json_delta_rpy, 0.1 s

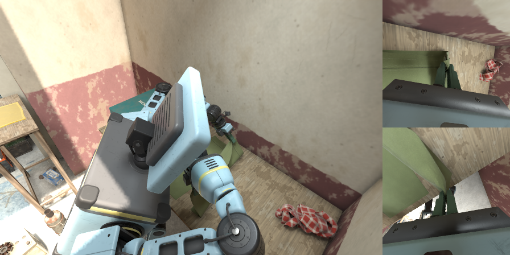R 302 23 176, 3 -8 -100, 38 -92 9, 6. L 540 378 106, 58 -22 -78, 41 -75 52, 7. Base. Camera 247 -423 924, 5 75 -66, 100 -5 2

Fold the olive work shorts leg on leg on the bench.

{"right": {"grip": 0.06}, "left": {"grip": 0.06}}
